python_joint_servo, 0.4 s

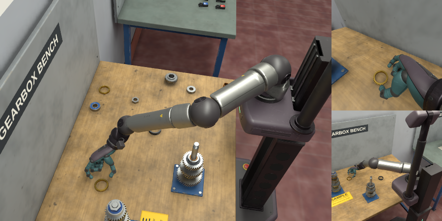R joints -46 90 -49 64 -48 -47 122, 660 340 39, -14 51 -85, 97 26 0, 41, tips 15 8 117, 15 85 118, 6 43 74, -10 41 66, -21 39 59. Torso joints 805. Base. Camera 389 967 1236, 4 -65 -76, -99 -14 6
arm.servo_j([-0.796, 1.579, -0.854, 1.119, -0.835, -0.821, 2.124])
arm.gripper.move(0.041)
arm.move_thumb(0.015, 0.008, 0.117)
arm.move_index(0.015, 0.085, 0.118)
arm.move_middle(0.006, 0.043, 0.074)
arm.move_ring(-0.010, 0.041, 0.066)
arm.move_little(-0.021, 0.039, 0.059)
torso.move(0.805)
base.move(0.000, 0.000, 0.000)

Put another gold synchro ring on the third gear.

arm.servo_j([-0.796, 1.638, -0.821, 1.044, -0.802, -0.759, 2.111])
arm.move_little(-0.021, 0.039, 0.060)
